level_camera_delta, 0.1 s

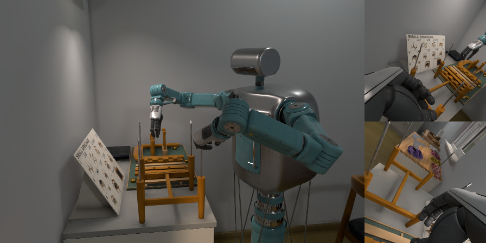R -127 376 1409, 0 100 0, -19 0 -98, 33, tips 15 23 124, 24 71 125, 6 71 125. L 94 277 908, 33 57 75, 94 -25 -22, 8, tips 15 -35 124, 24 -58 125, 6 -59 125. Base. Camera 1387, 0 22 98, 100 1 0

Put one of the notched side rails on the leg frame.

R498554497500489500501t500500500i500500500m500500500 L500500500500500500499t500500500i500500500m500500500 B500500500
